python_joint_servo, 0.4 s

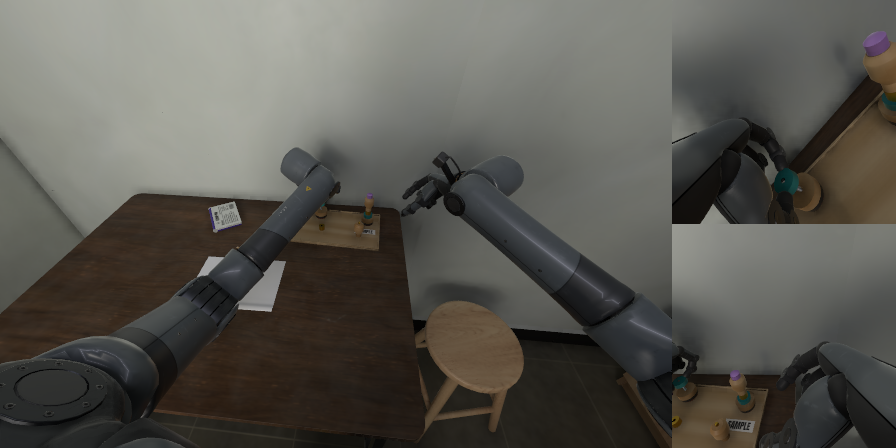R joints 59 31 -49 84 55 -54 69, 699 52 142, -9 62 -78, 100 3 -8, 31, tips 17 13 124, 26 79 125, 6 44 75, -13 40 67. L joints 38 26 -13 75 15 -70 20, 733 311 51, 5 10 -99, -99 -8 -6, 10, tips 17 -28 107, 26 -64 108, 6 -44 66, -13 -41 58. Torso joints 540. Base. Head 21 41. Camera 129 30 552, 70 26 -66, 35 -94 0
right.servo_j([1.027, 0.537, -0.848, 1.465, 0.955, -0.950, 1.201])
right.gripper.move(0.031)
right.move_thumb(0.017, 0.013, 0.124)
right.move_index(0.026, 0.079, 0.125)
right.move_middle(0.006, 0.044, 0.075)
right.move_ring(-0.013, 0.040, 0.067)
left.servo_j([0.657, 0.460, -0.231, 1.312, 0.258, -1.219, 0.351])
left.gripper.move(0.010)
left.move_thumb(0.017, -0.028, 0.107)
left.move_index(0.026, -0.064, 0.108)
left.move_middle(0.006, -0.044, 0.066)
left.move_ring(-0.013, -0.041, 0.058)
torso.move(0.540)
base.move(0.000, 0.000, 0.000)
head.move(0.360, 0.722)

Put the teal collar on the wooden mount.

right.gripper.move(0.032)
right.move_middle(0.006, 0.043, 0.075)
right.move_ring(-0.013, 0.040, 0.066)
left.servo_j([0.645, 0.454, -0.235, 1.302, 0.250, -1.197, 0.354])
left.gripper.move(0.006)
left.move_thumb(0.018, -0.029, 0.106)
left.move_index(0.025, -0.060, 0.107)
head.move(0.362, 0.720)
